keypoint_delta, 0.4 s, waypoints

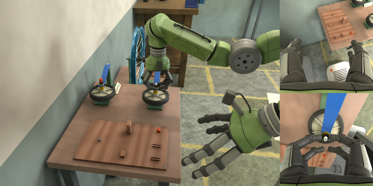R 66 478 735, 0 100 -7, 100 0 9, 15, tips 19 -17 131, 18 13 131, -18 11 131, -18 -12 131. L 137 376 339, -65 70 28, 44 5 90, 126, tips 18 74 147, 18 -74 147, -18 -74 147, -18 74 147. Base. Camera 1333, -1 56 83, 100 1 0

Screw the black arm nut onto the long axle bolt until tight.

R492500503506501520466500486t500510496i500488493m500489494r500510494 L500500500500500500500500500 B500500500
